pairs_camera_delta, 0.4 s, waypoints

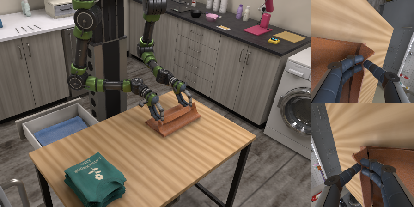R 31 83 1594, 43 90 -5, -49 28 82, 0, tips 0 -10 146, 12 5 146, -12 5 146. L 197 6 1723, 50 87 2, 56 -31 -77, 0, tips 0 11 147, 12 -6 146, -12 -6 146. Base. Camera 1851, 5 -83 -56

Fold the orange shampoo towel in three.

R: position x=-19 y=+5 z=+28 rotation rx=-6.7 ry=+2.7 rz=-5.2 grip=+1 thumb thumb_x=+0 thumb_y=+33 thumb_z=-21 index index_x=+0 index_y=-24 index_z=-14 middle middle_x=+0 middle_y=-25 middle_z=-14 | L: position x=-21 y=+4 z=+27 rotation rx=-6.4 ry=+3.2 rz=-5.5 thumb thumb_x=+0 thumb_y=-25 thumb_z=-13 index index_x=+0 index_y=+16 index_z=-7 middle middle_x=+0 middle_y=+17 middle_z=-8 | base forward=+0 left=+0 turn_left=+0.0
